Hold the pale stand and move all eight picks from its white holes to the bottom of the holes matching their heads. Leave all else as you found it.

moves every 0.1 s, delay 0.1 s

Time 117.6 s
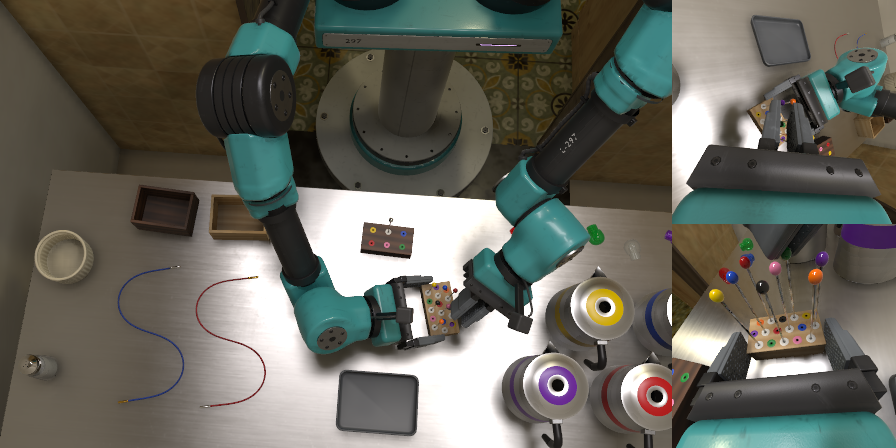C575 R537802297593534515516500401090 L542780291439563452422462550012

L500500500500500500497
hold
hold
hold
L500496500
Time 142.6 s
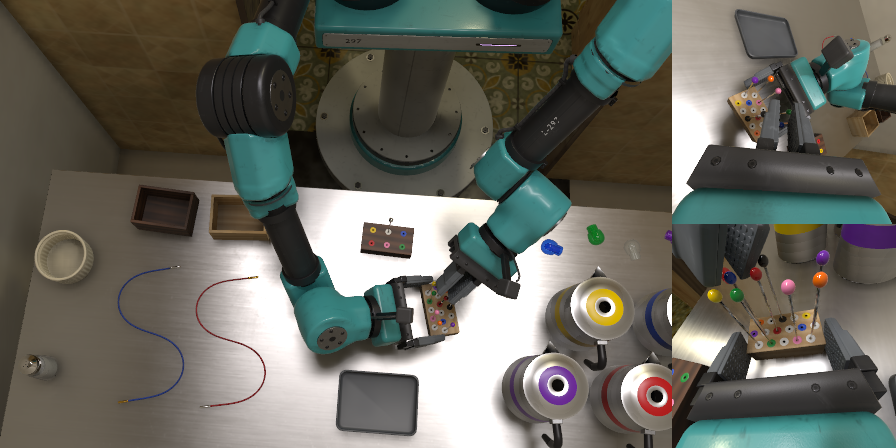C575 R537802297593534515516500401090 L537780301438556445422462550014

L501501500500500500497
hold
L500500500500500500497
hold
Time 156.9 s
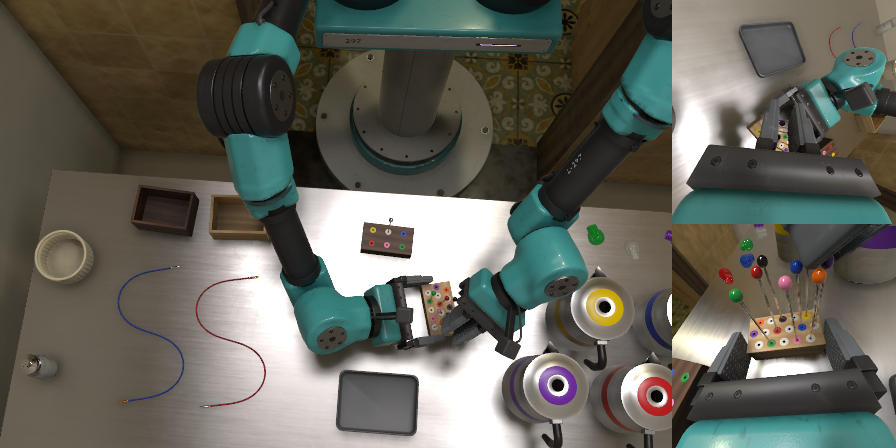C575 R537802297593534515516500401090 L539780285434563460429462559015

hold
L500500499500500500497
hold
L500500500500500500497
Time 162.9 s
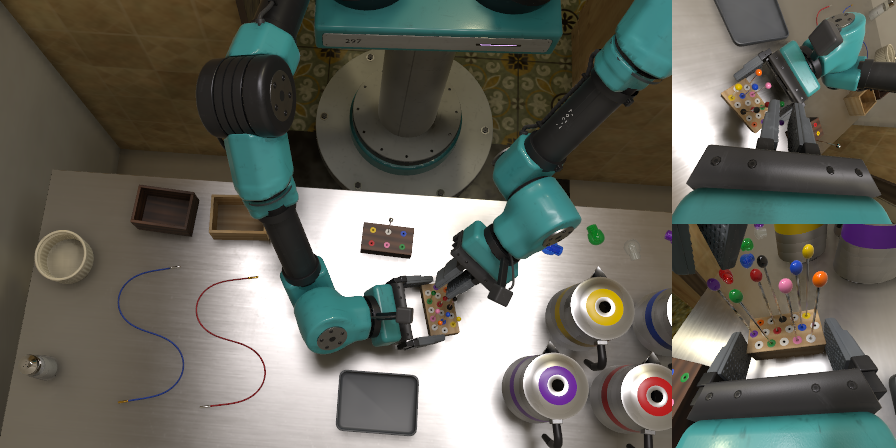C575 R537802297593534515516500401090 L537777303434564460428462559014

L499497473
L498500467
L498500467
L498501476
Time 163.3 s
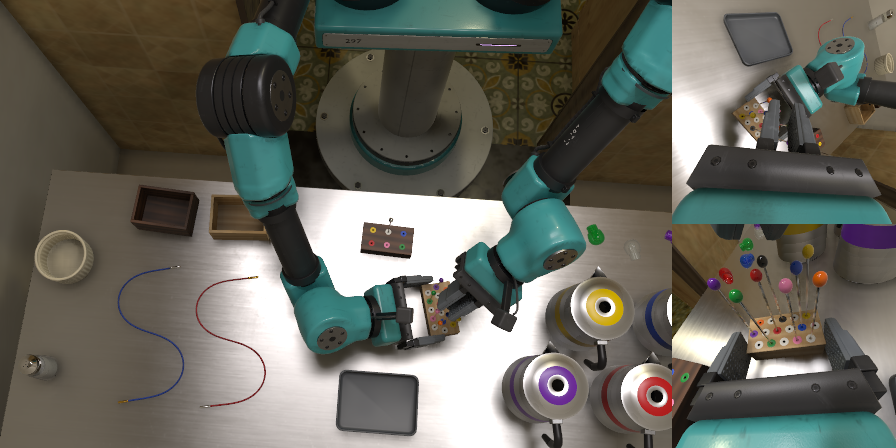C575 R537802297593534515516500401090 L537775294434564460428462559014

L499502487
L498505496
L497508500
L496509503
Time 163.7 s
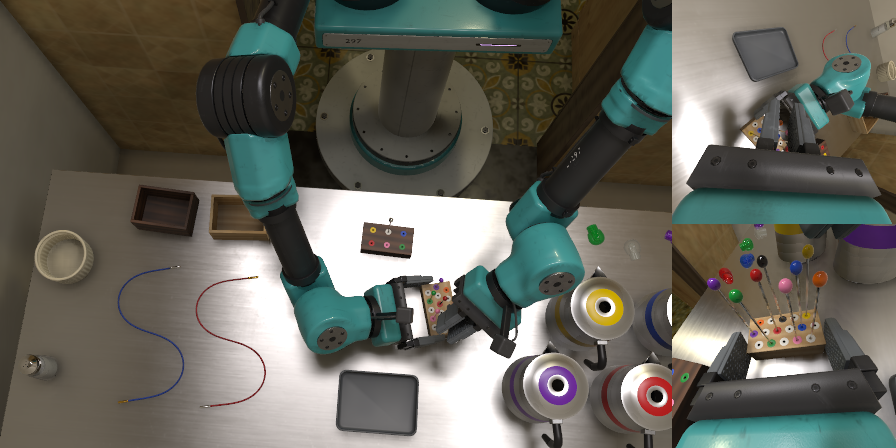C575 R537802297593534515516500401090 L536776285434564460429462559014

L497509503
L498508502
L498505501
L499502501
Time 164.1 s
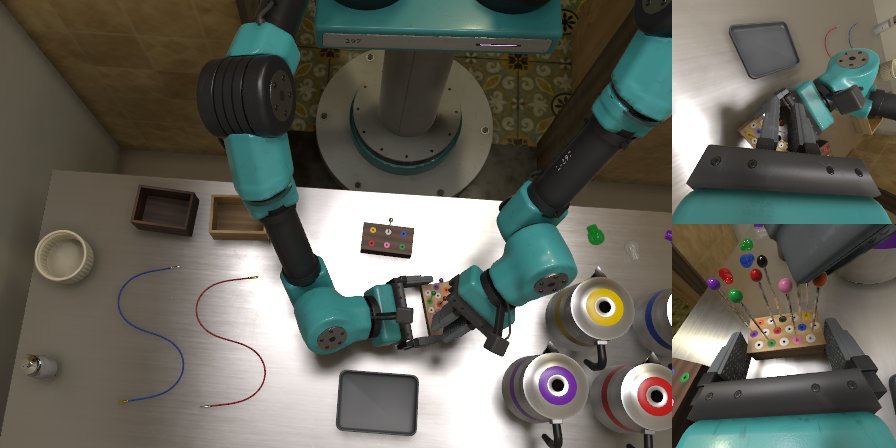C575 R537802297593534515516500401090 L535780286434563460429462559014

L500501500
hold
L500500500500500500497
hold
L500500500500500500497
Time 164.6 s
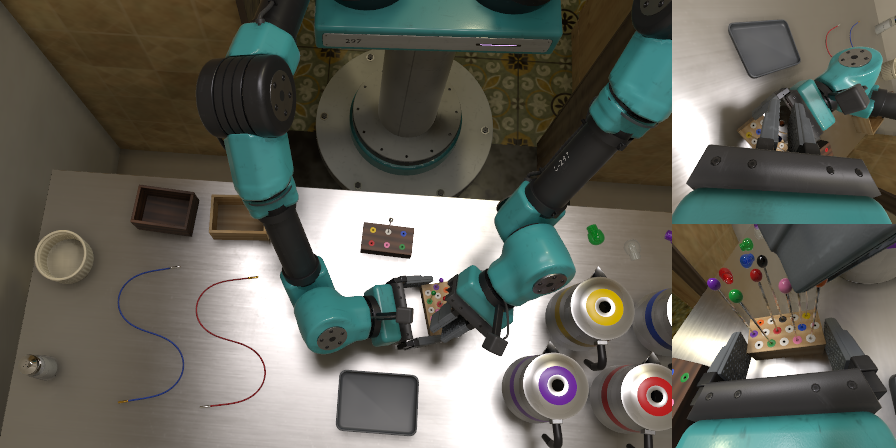C575 R537802297593534515516500401090 L534780286434563460429462559014

L500500500500500500497
hold
L500500500500500500497
hold
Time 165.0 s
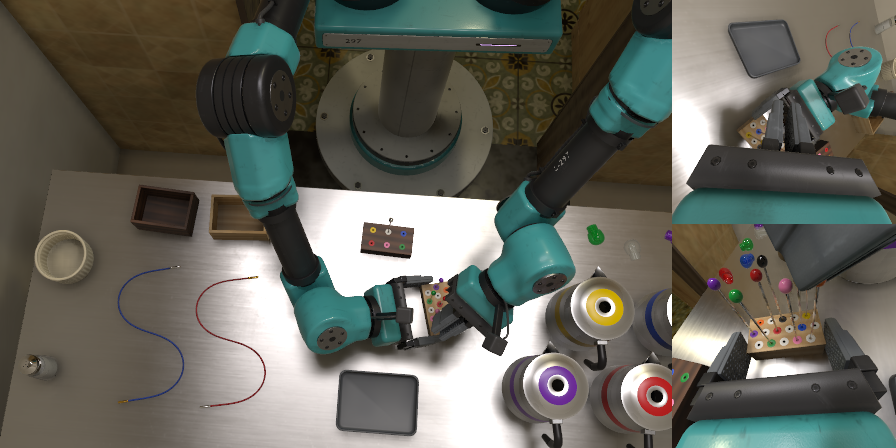C575 R537802297593534515516500401090 L534780286434563460429462559007

hold
L500499500
L500496501
L501490502
L501481501
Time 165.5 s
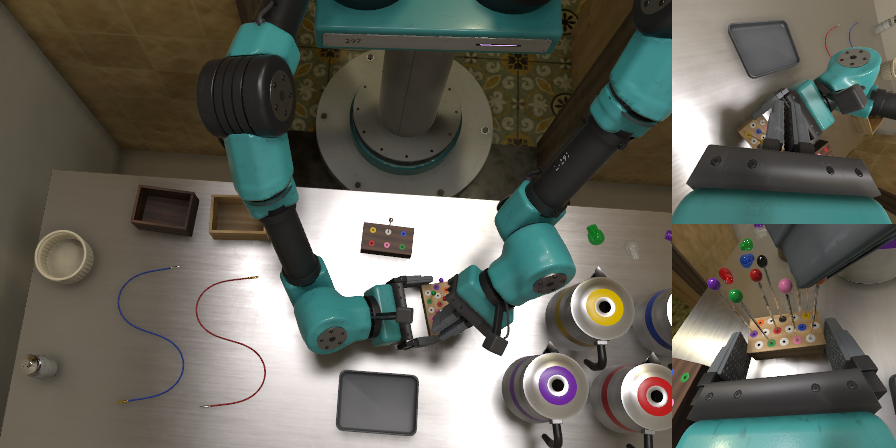C575 R537802297593534515516500401090 L534780286434563460429462559006

L500472500
L500464500
L500461500
L500462500
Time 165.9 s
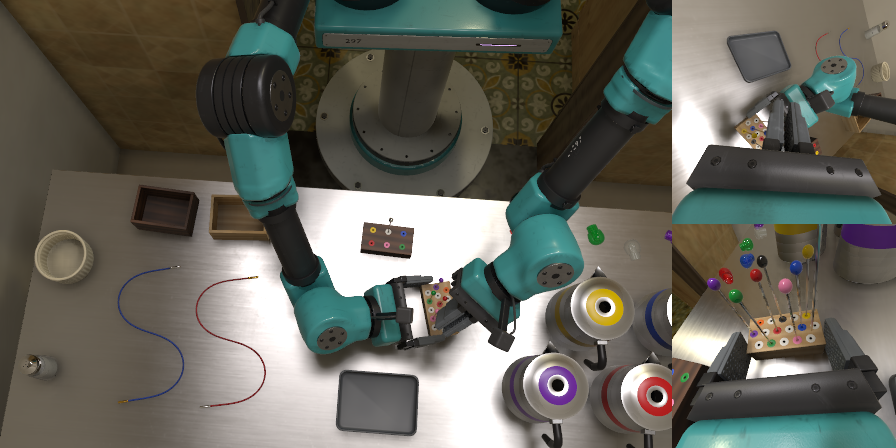C575 R537802297593534515516500401090 L534768287434564460428463559006

L501468501
L504478508
L507487517
L510493527
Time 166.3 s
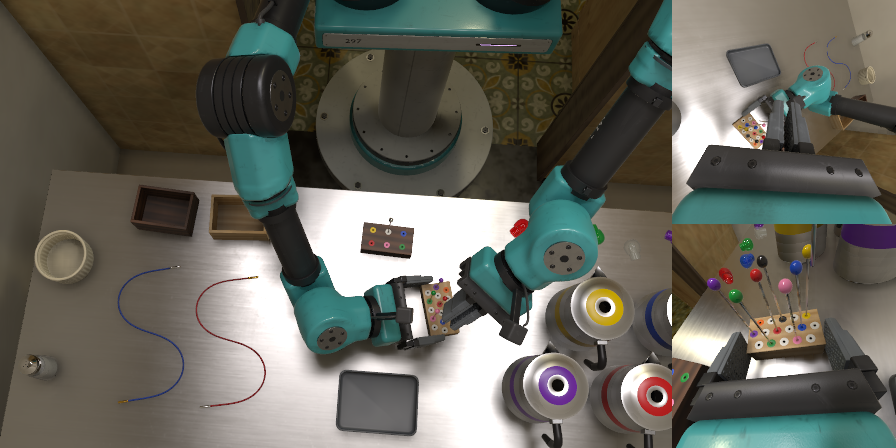C575 R537802297593534515516500401090 L535754288434564460428463559006

L512498532
L510504526
L506510516
L503519508
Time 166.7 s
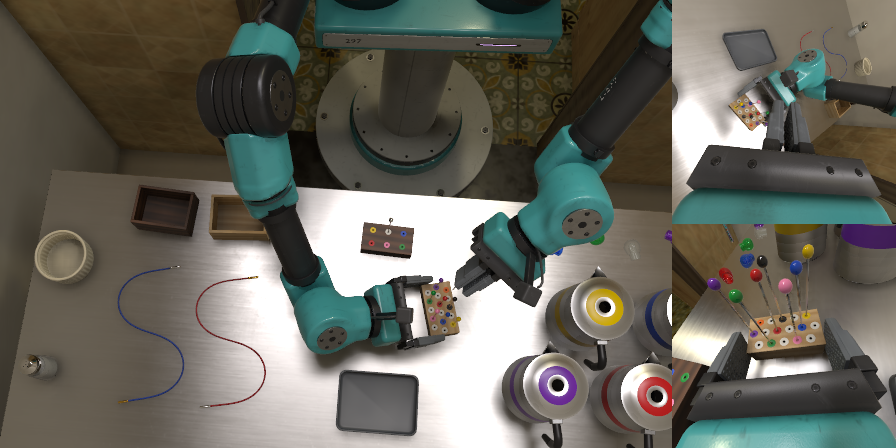C575 R537802297593534515516500401090 L540753300434563460429462559006

L501528503
L499534500
L499534500
L500527500
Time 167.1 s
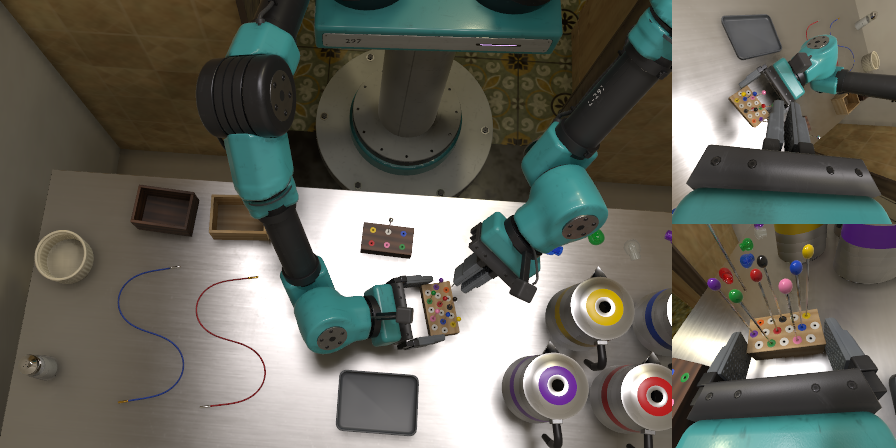C575 R537802297593534515516500401090 L541764302433563460429462559006

L500520500
L500511500
hold
L500500500
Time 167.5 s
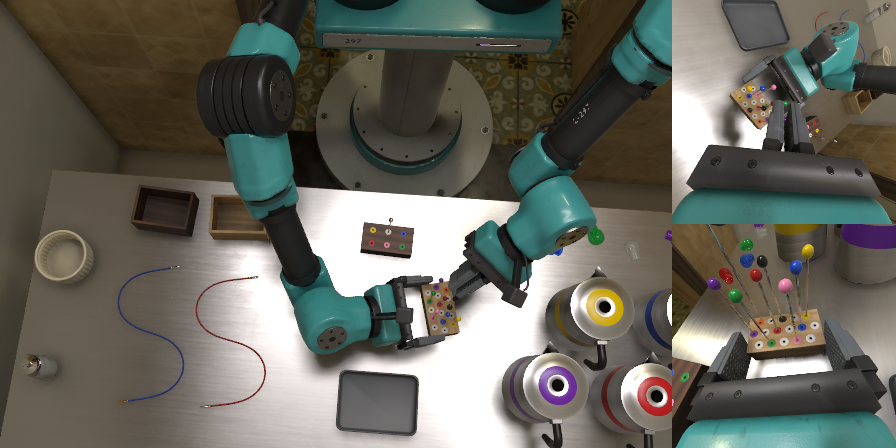C575 R537802297593534515516500401090 L541773302434563460429462559006

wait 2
L500500501
L499500503
L498501503
hold
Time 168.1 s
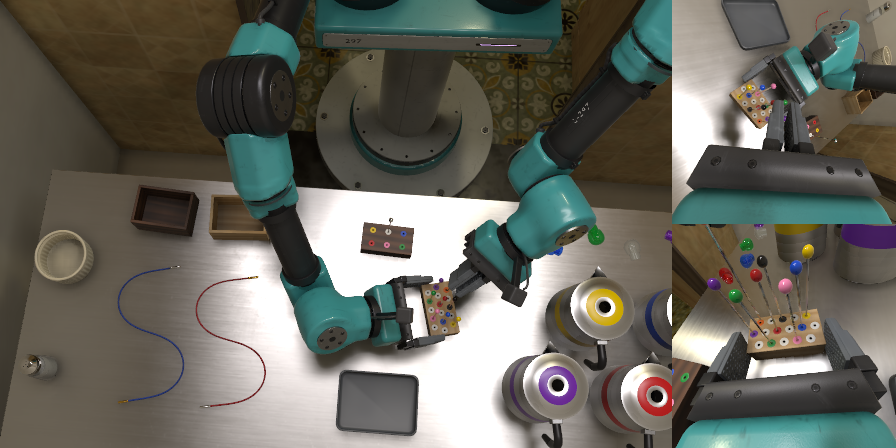C575 R537802297593534515516500401090 L541774302434563460429462559006

L500502500
L500504500
L500505500
L500505500
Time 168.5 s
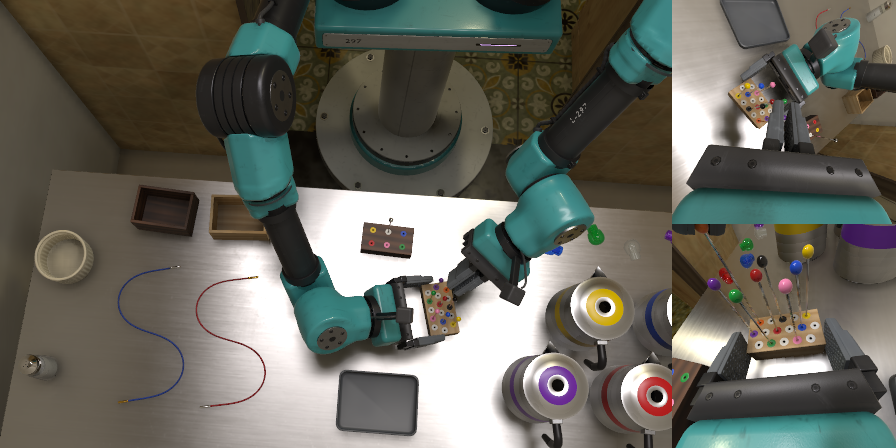C575 R537802297593534515516500401090 L540775303434563460429462559006

L500506500
L500506500
L500505500
L500505500
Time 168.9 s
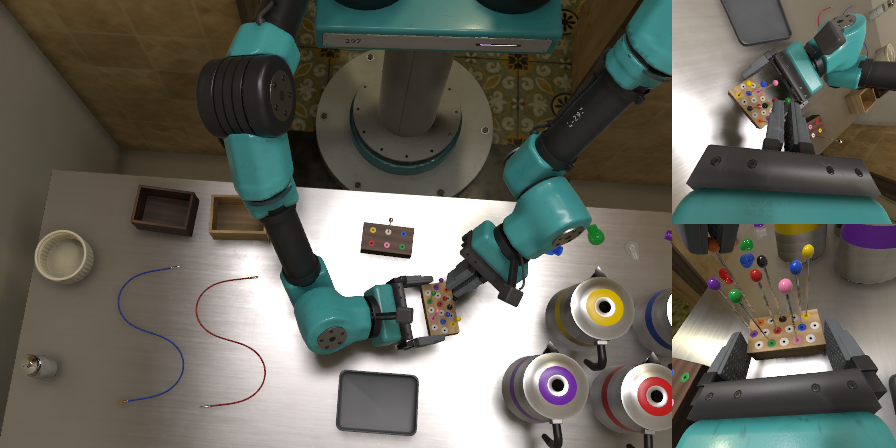C575 R537802297593534515516500401090 L540777303434563460429462559006

L500506500
L500505500
L500504500
L500504500
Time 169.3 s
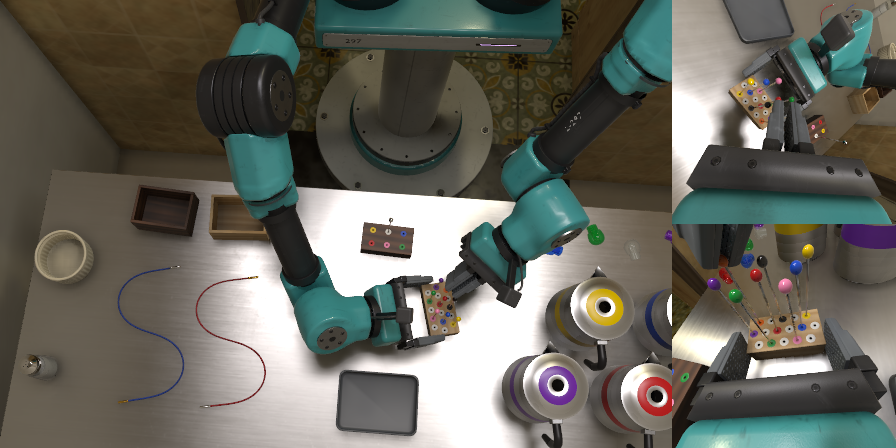C575 R537802297593534515516500401090 L540779303434563460429462559006

L500503500
hold
hold
L500500500500500500508
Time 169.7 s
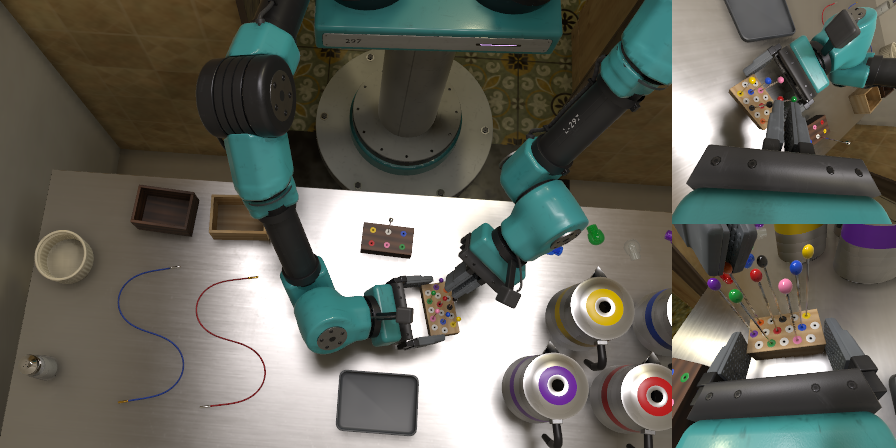C575 R537802297593534515516500401090 L540780303434563460429462559006

R500500500500500500510 L500498500
L502494498
L504490497
L506484497
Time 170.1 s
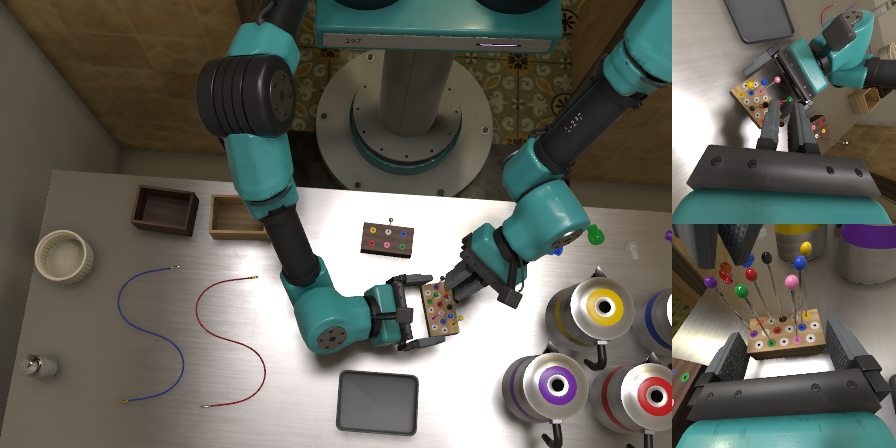C575 R537802297593534515516500401094 L541779302434563460429462559014

L507478498500500500540
R497499499 L511477503500500500540
R493497498 L516478508500500500537
R486492498 L522478513
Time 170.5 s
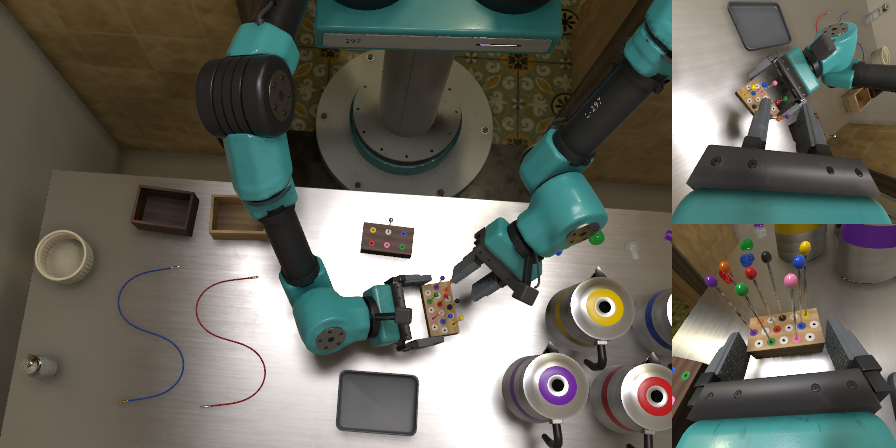C575 R536801296593534515516500401094 L545770303434564460428463559036

R481486497 L526480516
R480481497 L526485516
R483479497 L522491514
R489483498 L516496509
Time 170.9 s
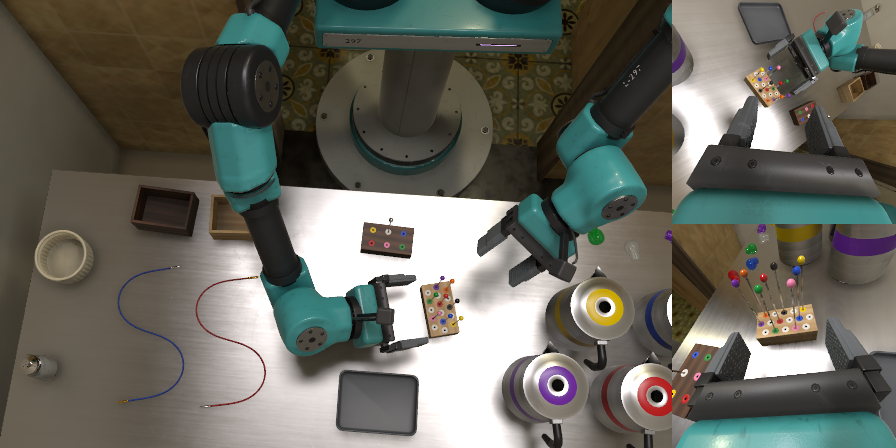C575 R528795295593534515516500401094 L556762309434563460428463559060

R495488499 L509499505
R498495500 L504501503
hold
R500500500
